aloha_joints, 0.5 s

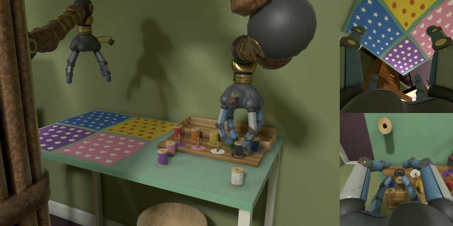R joints 80 41 -105 97 39 -85 -19, 557 -367 882, 1 0 -100, 71 70 1, 52, tips 0 -36 179, 35 0 179, 0 36 178, -35 0 179. L joints 6 20 5 94 -2 -114 79, 661 334 1017, 0 0 -100, 0 -100 0, 195, tips 0 110 179, 110 0 179, 0 -110 179, -110 0 179. Torso joints 598. Base. Camera -404 -599 1232, 86 43 -27, 45 -89 0
[0.097, 0.349, 0.082, 1.647, -0.030, -1.994, 1.384, 1.00, 0.000, 0.110, 0.179, 0.110, 0.000, 0.179, 0.000, -0.110, 0.179, -0.110, 0.000, 0.179, 1.401, 0.716, -1.824, 1.686, 0.684, -1.481, -0.338, 0.27, 0.000, -0.036, 0.179, 0.035, 0.000, 0.179, 0.000, 0.036, 0.178, -0.035, 0.000, 0.179, 0.598, 0.000, 0.000, 0.000]

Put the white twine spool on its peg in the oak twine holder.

[0.097, 0.350, 0.081, 1.645, -0.031, -1.993, 1.385, 1.00, 0.000, 0.110, 0.179, 0.110, 0.000, 0.179, 0.000, -0.110, 0.179, -0.110, 0.000, 0.179, 1.629, 0.739, -2.005, 1.823, 0.658, -1.475, -0.343, 0.27, 0.000, -0.036, 0.179, 0.035, 0.000, 0.179, 0.000, 0.036, 0.178, -0.035, 0.000, 0.179, 0.598, 0.000, 0.000, 0.000]
